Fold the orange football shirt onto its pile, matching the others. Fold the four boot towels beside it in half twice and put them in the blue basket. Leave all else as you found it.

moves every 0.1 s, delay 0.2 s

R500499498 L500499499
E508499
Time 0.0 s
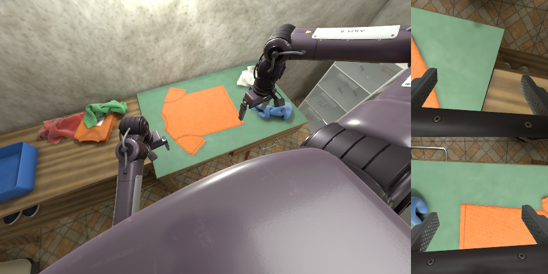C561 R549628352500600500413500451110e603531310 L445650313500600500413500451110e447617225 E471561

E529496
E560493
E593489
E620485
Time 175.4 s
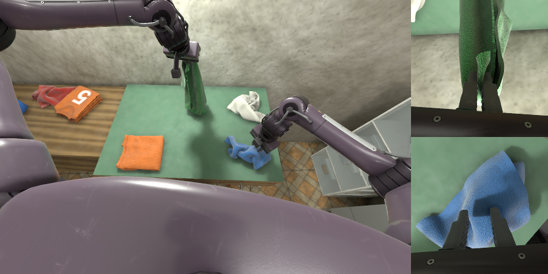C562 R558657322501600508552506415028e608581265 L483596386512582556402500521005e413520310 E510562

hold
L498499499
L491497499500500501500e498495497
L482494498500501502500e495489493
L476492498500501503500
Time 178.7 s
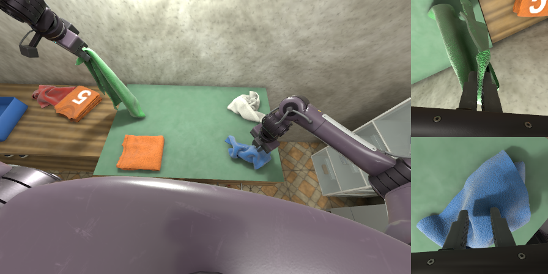C562 R558657322501600508552506415028e609581265 L391585377489591541414470542005e380522277 E510562

hold
hold
L501498498500501501500
hold
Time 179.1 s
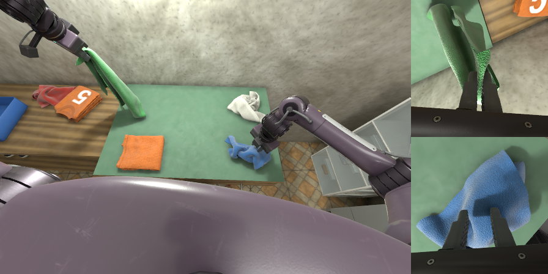C562 R558657322501600508552506415028e609581265 L391585377489591541414470542005e380522277 E510562

hold
hold
hold
hold
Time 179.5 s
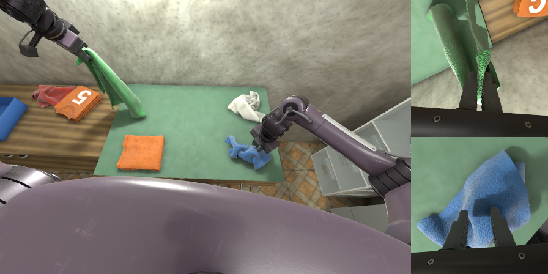C562 R558657322501600508552506415028e609581265 L391585377489591541415470543005e380522277 E510562

hold
hold
hold
hold
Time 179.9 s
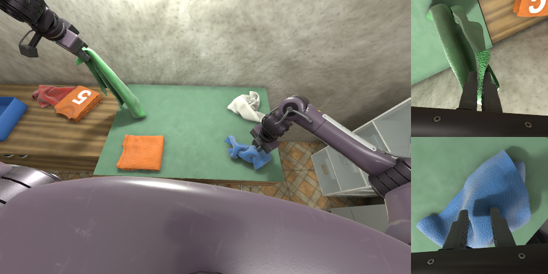C562 R558657322501600508552506415028e609581265 L391585377489591541415470543005e380522277 E510562

hold
hold
hold
hold
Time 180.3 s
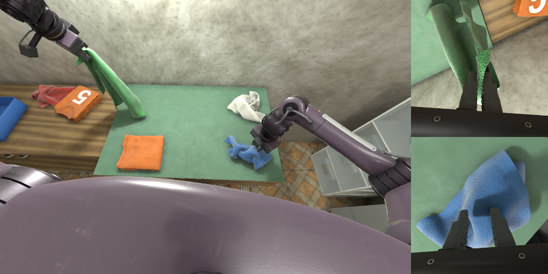C562 R558657322501600508552506415028e609581265 L391585377489591541415470543005e380522277 E510562

hold
hold
hold
hold
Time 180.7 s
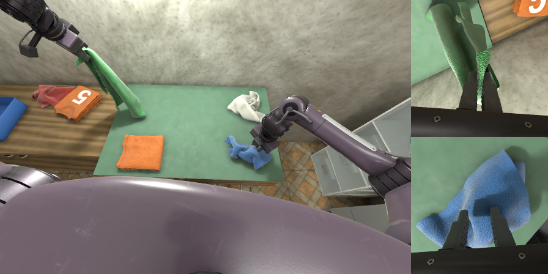C562 R558657322501600508552506415028e609581265 L391585377489591541415470543005e380522277 E510562

hold
hold
hold
hold
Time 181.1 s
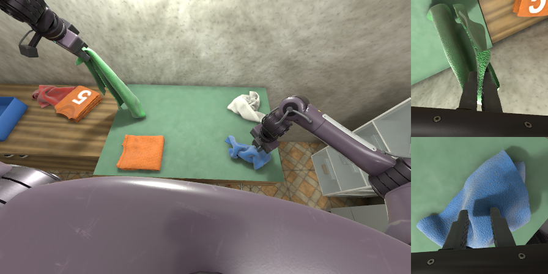C562 R558657322501600508552506415028e609581265 L391585377489591541415470543005e380522277 E510562

hold
hold
hold
hold
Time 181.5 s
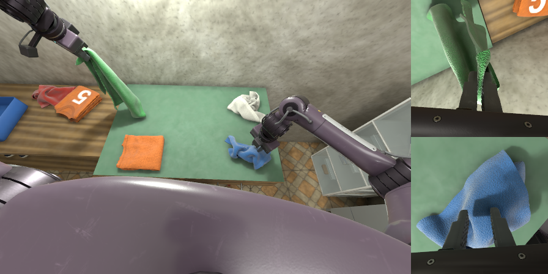C562 R558657322501600508552506415028e609581265 L391585377489591541415470543005e380522277 E510562

hold
hold
hold
hold
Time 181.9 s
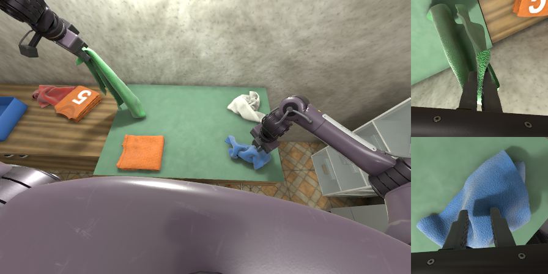C562 R558657322501600508552506415028e609581265 L391585377489591541415470543005e380522277 E510562

hold
hold
hold
hold
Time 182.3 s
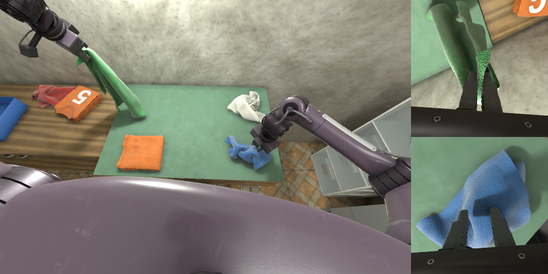C562 R558657322501600508552506415028e609581265 L391585377489591541415470543005e380522277 E510562

hold
hold
L499499498
L497500498501500500500
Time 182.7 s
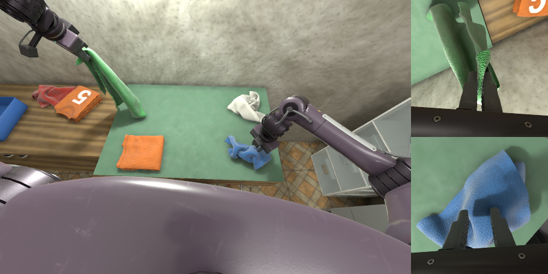C562 R558657322501600508552506415028e609581265 L391585377489591541415470543005e380522277 E510562

L493500497502499500500
L490501495502498500500e498500496
L487502494502498500500e497499493
L486503494503498500500e496502492
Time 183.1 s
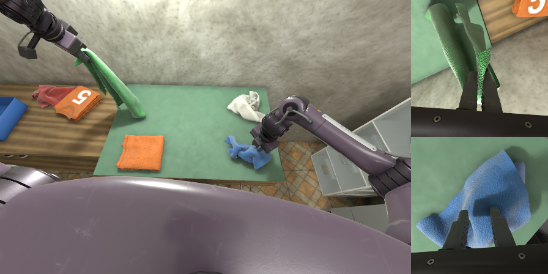C562 R558657322501600508552506415028e609581265 L388586376488590542414470541005e378523275 E510562

L485506494504497501500e495505491
L485508493504496501500e494509490
L487510492504497500500e494509489
L491512493505497500500e494511489
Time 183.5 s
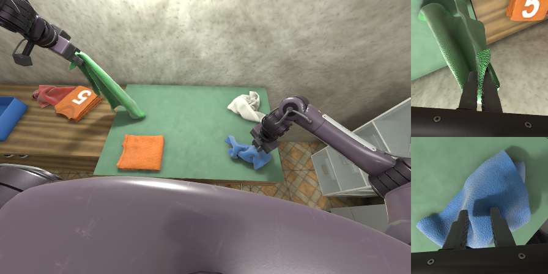C562 R558657322501600508552506415028e609581265 L382588375487588545413468536005e375527270 E510562

L494513494505497501500e494515489
L498513494504498501500e495517491
L501512495504499500500e497513495
L503510497503499500500e498508495
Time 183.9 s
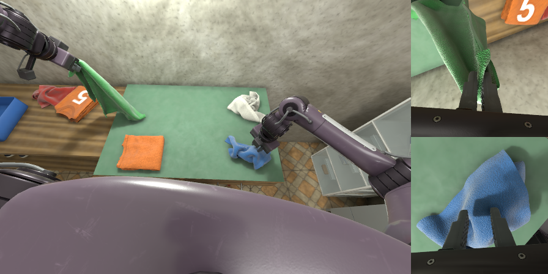C562 R558657322501600508552506415028e609581265 L378595372485585551411466531005e373534265 E510562

L506510497503499501500e499501496
L514517497505500501500e500494498
L526524499507501500500e499507498
L534523502508502500500e497525502
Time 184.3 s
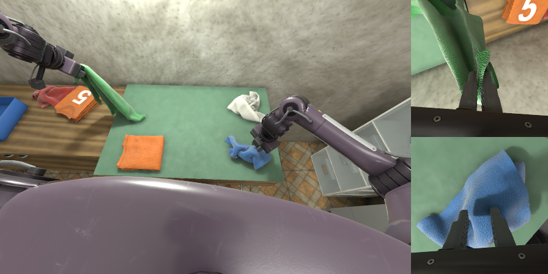C562 R558658322501600508552506415028e609581265 L382602372484582555411464528005e372534263 E510562

L536517504507502500500
L537511505505503500500
L537509504505504500500e503526509
L536505504505504500500e504520510
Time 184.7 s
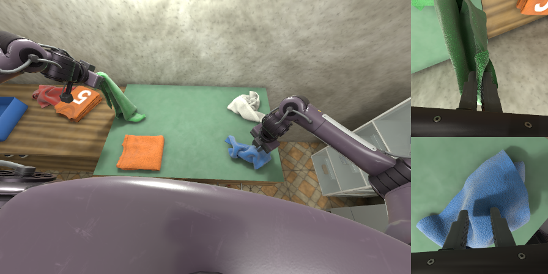C562 R558657322501600508552506415028e609581265 L395610374486577562412462527005e372544264 E510562

L534502504504504500500e505517512
L531500503504504500500e505513511
L527500502503503501500e504511511
L523500501502503500500e504508510
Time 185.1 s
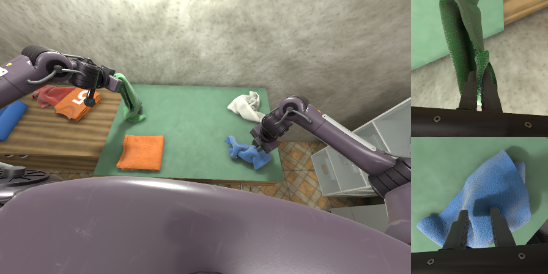C562 R558657322501600508552506415028e609581265 L411612377491573568413460531005e373550268 E510562

L518499500502502500500
L513498499
L507498499501501501500
hold
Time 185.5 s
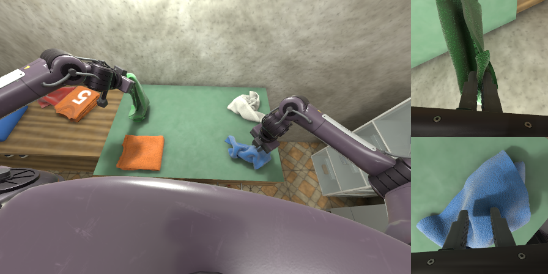C562 R558657322501600508552506415028e609581265 L419612377493571570414460532005e374553271 E510562

hold
hold
hold
hold
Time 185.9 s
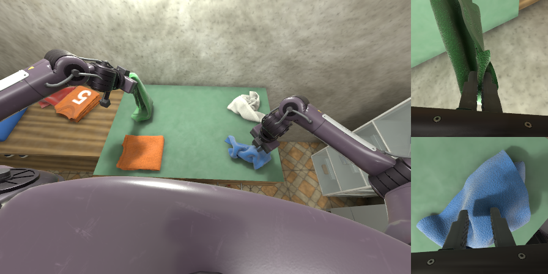C562 R558657322501600508552506415028e609581265 L420612378493571570415459533005e375553271 E510562

hold
hold
hold
hold
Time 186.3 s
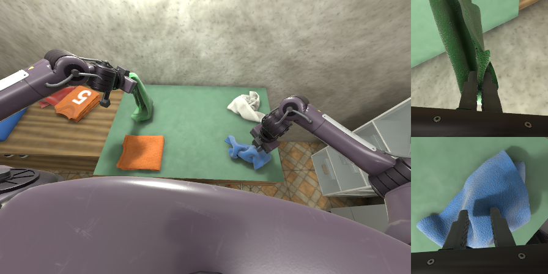C562 R558657322501600508552506415028e609581265 L420612378493571570415459533005e374553271 E510562

hold
hold
hold
hold
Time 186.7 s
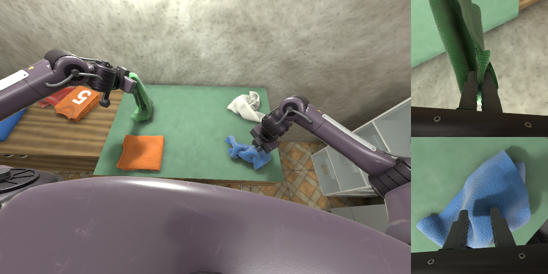C562 R558657322501600508552506415028e609581265 L420612378493571570415459533005e375553271 E510562

hold
hold
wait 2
L503501498499498498500
L506504498498496496500
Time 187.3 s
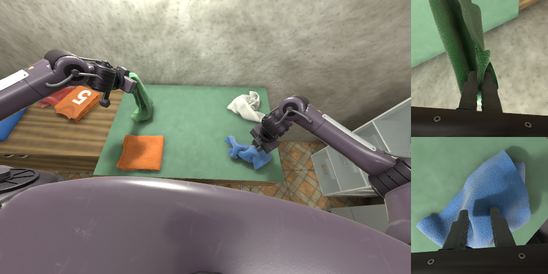C562 R558657322501600508552506415028e609581265 L420612378493571570414460532005e375553271 E510562

L507506499498494495500
L508507499498493495500
L509508498498493494500
L510508497497492493500
